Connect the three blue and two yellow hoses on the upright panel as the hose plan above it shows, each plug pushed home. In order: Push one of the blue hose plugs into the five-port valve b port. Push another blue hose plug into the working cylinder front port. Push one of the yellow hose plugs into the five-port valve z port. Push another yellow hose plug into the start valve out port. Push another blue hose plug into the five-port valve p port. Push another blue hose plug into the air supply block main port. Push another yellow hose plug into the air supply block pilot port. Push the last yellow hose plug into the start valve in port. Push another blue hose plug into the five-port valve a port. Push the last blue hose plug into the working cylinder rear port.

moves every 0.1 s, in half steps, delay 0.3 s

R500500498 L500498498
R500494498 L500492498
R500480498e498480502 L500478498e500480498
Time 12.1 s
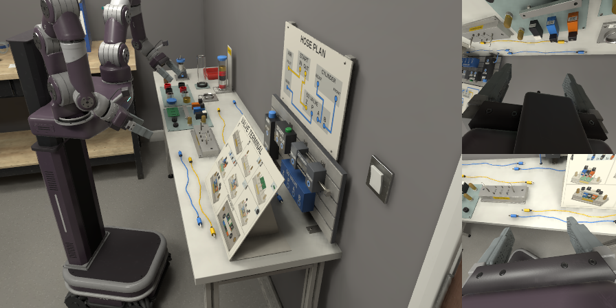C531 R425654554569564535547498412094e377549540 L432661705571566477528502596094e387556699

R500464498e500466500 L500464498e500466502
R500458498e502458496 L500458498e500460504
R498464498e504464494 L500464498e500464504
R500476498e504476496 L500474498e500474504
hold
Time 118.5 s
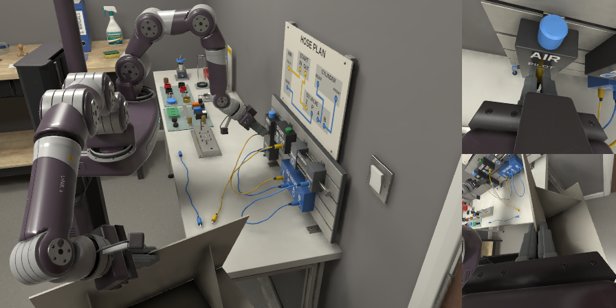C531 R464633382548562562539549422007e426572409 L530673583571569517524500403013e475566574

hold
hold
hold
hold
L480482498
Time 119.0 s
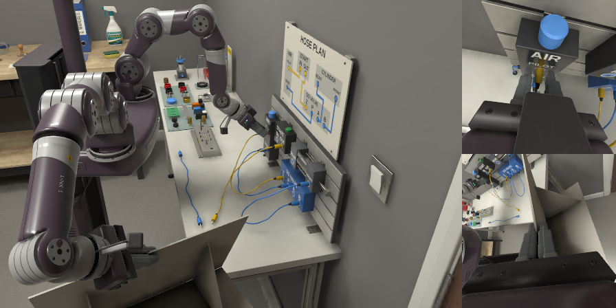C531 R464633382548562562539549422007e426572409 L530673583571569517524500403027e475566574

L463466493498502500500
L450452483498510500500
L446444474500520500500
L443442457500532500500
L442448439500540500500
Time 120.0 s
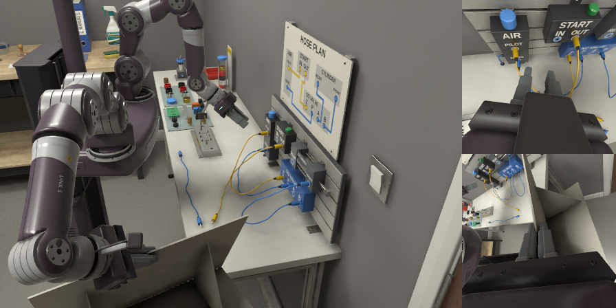C531 R464633382548562562539549422007e426572409 L511656566572568492489500401027e458549572

L459500393498552502500
L456500394498550502500
L456500394498552500500
L457508401498552500500
L461520412498552500500
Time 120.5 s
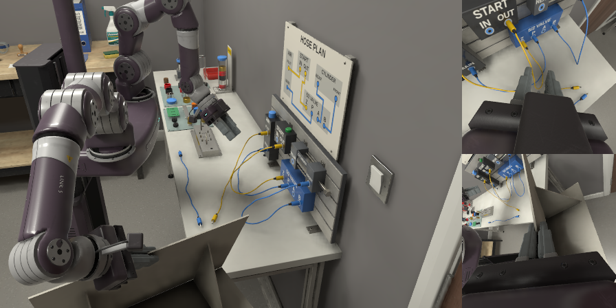C531 R464633382548562562539549422007e426572409 L501655539562569461447500415027e456547565

L466540429500552500500
L469558446500552500500
L474578463498550502500
L480592476498550502500
L482600485500550500500
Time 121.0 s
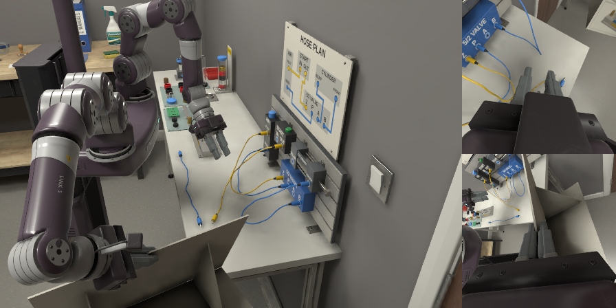C531 R464633382548562562539549422007e426572409 L491662515538569438415501448027e459552556

L483598491500546500500
L487576496500536500500
L488552498500526500500
L492528501
L495508503500504500500
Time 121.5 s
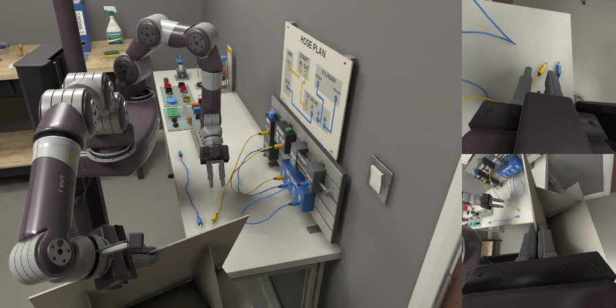C531 R464633382548562562538549422007e426572409 L487686509508568427401499489027e476576554

hold
hold
L497512481500496498503
L497526461500492498507
L495536450500490498500
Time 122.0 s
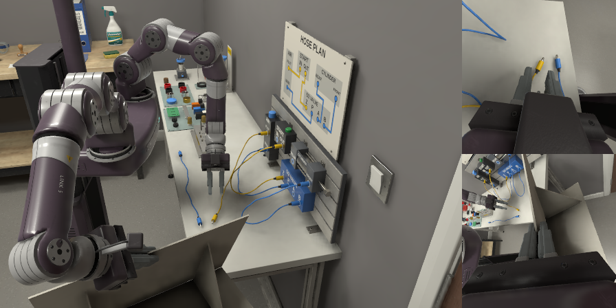C531 R464633382548562562539549422007e426572409 L486691509501568427400499498027e480583554

L494542454500492498500
L496542469
L499536486498498500500
L499520496
hold
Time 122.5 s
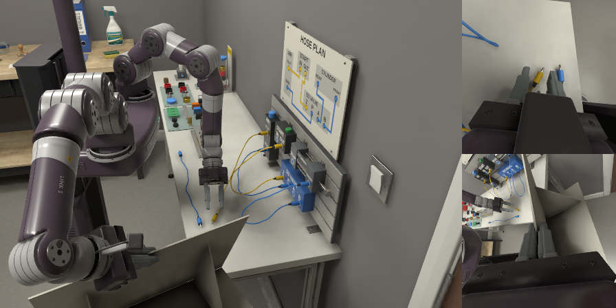C531 R464634382548562562539549422007e426572409 L485700498506568427400500492034e478590544

hold
hold
hold
L499504506500498500500
L499512508
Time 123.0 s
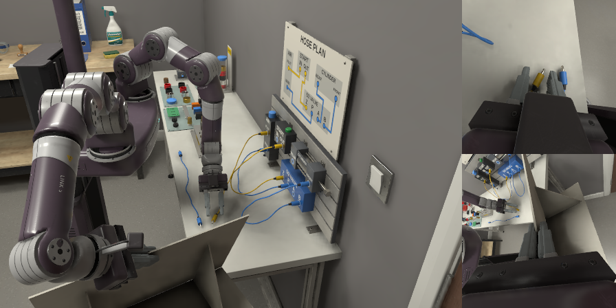C531 R464633382548562562539549422007e426572409 L485704497507568427400500491034e478596542

L499514506500498500500
L499510504
L500504502
hold
hold
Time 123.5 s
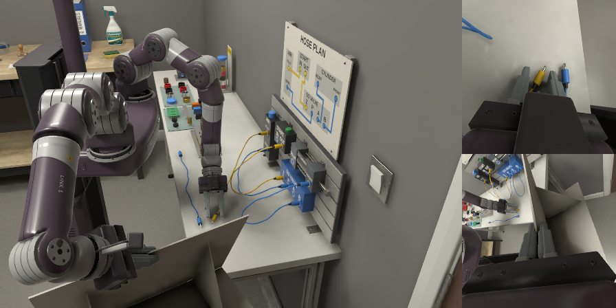C531 R464633382548562562539549422007e426572409 L485706497508568427401500490034e478598542

L497498504500500500466
hold
hold
hold
hold
hold
